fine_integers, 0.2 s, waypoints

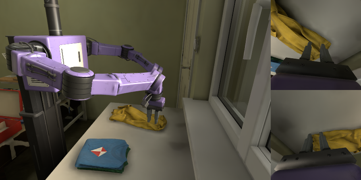R 560 -60 850, -2 10 -99, -98 19 3, 25. L 543 130 838, 0 -15 -99, 92 38 -6, 31. Base. Camera 614 -786 1258, -18 93 -33, 98 20 1
55960,-5993,84973,-19649,23792,1354,2499,54256,13021,83800,16973,25444,-1892,3084,0,0,0

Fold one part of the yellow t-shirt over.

59022,-895,81773,-21980,21424,1208,2499,59158,11959,81400,20681,22538,-1188,3085,8,0,6
